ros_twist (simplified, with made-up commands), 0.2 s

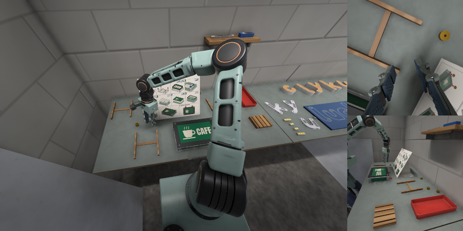R 448 209 95, -7 9 -99, 77 64 0, 42. Base. Head -8 50. Camera -4 124 691, 63 -9 -77, -15 -99 0

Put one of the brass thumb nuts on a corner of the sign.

twist: {linear: {x: 0.117, y: 0.199, z: -0.040}, angular: {x: -0.17, y: -0.14, z: 0.45}}
gripper: {position: 0.042}
cmd_vel: {linear: {x: 0.000, y: 0.000}, angular: {z: 0.00}}
head: {pan: 0.00, tilt: 0.00}
